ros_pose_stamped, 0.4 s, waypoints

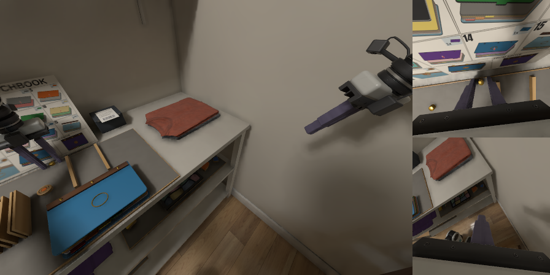R 457 -343 186, 31 33 -89, 10 -94 -31, 0. L 529 562 21, 0 -1 -100, 65 -76 0, 35. Base. Camera 154 -6 437, 75 -5 -66, -7 -100 0
right_pose: {position: {x: 0.4572, y: -0.3431, z: 0.1860}, orientation: {x: -0.973, y: -0.023, z: -0.161, w: 0.164}}
right_gripper: {position: 0.0000}
left_pose: {position: {x: 0.5289, y: 0.5616, z: 0.0212}, orientation: {x: 0.938, y: 0.347, z: 0.000, w: 0.003}}
left_gripper: {position: 0.0349}
base: {forward: 0.0000, left: 0.0000, turn_left: 0.000}

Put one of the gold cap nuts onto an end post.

right_pose: {position: {x: 0.4573, y: -0.3430, z: 0.1860}, orientation: {x: -0.973, y: -0.023, z: -0.161, w: 0.164}}
right_gripper: {position: 0.0002}
left_pose: {position: {x: 0.5291, y: 0.5615, z: 0.0212}, orientation: {x: 0.938, y: 0.347, z: 0.000, w: 0.003}}
left_gripper: {position: 0.0000}
base: {forward: -0.0002, left: 0.0000, turn_left: 0.000}
